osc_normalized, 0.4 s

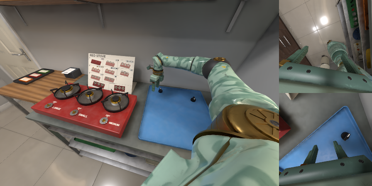R 484 -516 95, 0 1 -100, 21 -98 -1, 52. L 357 354 283, 0 0 -100, 0 -100 0, 110. Base. Head -41 40. Camera 133 -55 519, 58 -50 -64, -65 -76 0

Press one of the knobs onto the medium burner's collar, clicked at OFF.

[0.037, -0.463, -0.144, 0.000, 0.000, 0.000, 0.06, 0.000, 0.000, 0.000, 0.000, 0.000, 0.000, -1.00, 0.000, 0.000, 0.000, 0.000, 0.000]
